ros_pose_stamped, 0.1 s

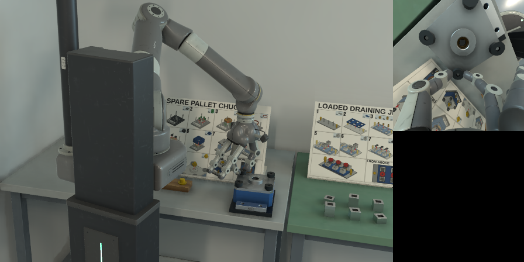R 438 -169 847, 0 0 -100, -90 43 0, 22, tips 0 -25 177, 30 125 157, 0 21 179, -30 124 157. Base. Camera -1125 -732 1575, 85 41 -34, 44 -90 3
pose: {position: {x: 0.4376, y: -0.1694, z: 0.8473}, orientation: {x: 0.536, y: -0.844, z: 0.001, w: 0.002}}
gripper: {position: 0.0225}
thumb: {thumb_x: 0.0000, thumb_y: -0.0250, thumb_z: 0.1767}
index: {index_x: 0.0303, index_y: 0.1247, index_z: 0.1569}
middle: {middle_x: 0.0000, middle_y: 0.0208, middle_z: 0.1788}
ring: {ring_x: -0.0303, ring_y: 0.1244, ring_z: 0.1571}
base: {forward: 0.0000, left: 0.0000, turn_left: 0.000}

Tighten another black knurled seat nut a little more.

pose: {position: {x: 0.4377, y: -0.1694, z: 0.8470}, orientation: {x: 0.536, y: -0.844, z: 0.001, w: 0.002}}
gripper: {position: 0.0046}
thumb: {thumb_x: 0.0000, thumb_y: 0.0030, thumb_z: 0.1647}
index: {index_x: 0.0303, index_y: 0.1177, index_z: 0.1629}
middle: {middle_x: 0.0000, middle_y: -0.0162, middle_z: 0.1588}
ring: {ring_x: -0.0303, ring_y: 0.1174, ring_z: 0.1630}
